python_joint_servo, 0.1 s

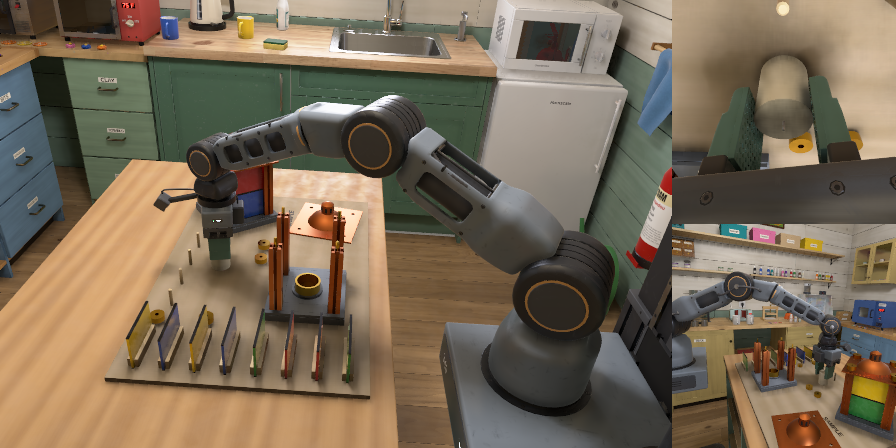R joints 28 57 60 0 64 -40, 591 -277 54, 0 0 -100, 21 -98 0, 35. Torso joints 512. Base. Camera 363 598 649, 1 -86 -52, -100 -4 5
arm.servo_j([0.483, 0.989, 1.039, 0.004, 1.115, -0.697])
arm.gripper.move(0.035)
torso.move(0.512)
base.move(0.000, 0.000, 0.000)

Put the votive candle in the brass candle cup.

arm.servo_j([0.483, 0.964, 1.046, 0.004, 1.131, -0.698])
arm.gripper.move(0.000)
base.move(0.000, 0.000, -0.001)
